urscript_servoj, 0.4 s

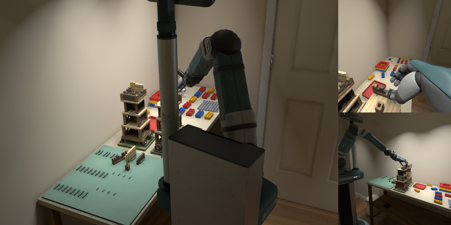R joints -51 23 106 -3 54, 438 533 303, -10 66 -75, 98 19 3, 22, tips 15 28 124, 21 65 125, 4 65 126. Torso joints 676. Base. Camera -767 -397 931, 70 57 -44, 62 -79 -3
servoj([-0.8984, 0.3964, 1.8507, -0.0599, 0.9499])
rq_move(197)
set_thumb([0.015, 0.028, 0.124])
set_index([0.021, 0.065, 0.125])
set_middle([0.004, 0.065, 0.126])
set_torso([0.676])
set_base([0.000, 0.000, 0.0000])

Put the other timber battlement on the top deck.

servoj([-0.8255, 0.2497, 1.9814, -0.0411, 0.8683])
set_index([0.021, 0.066, 0.125])
set_base([0.000, 0.000, 0.0002])
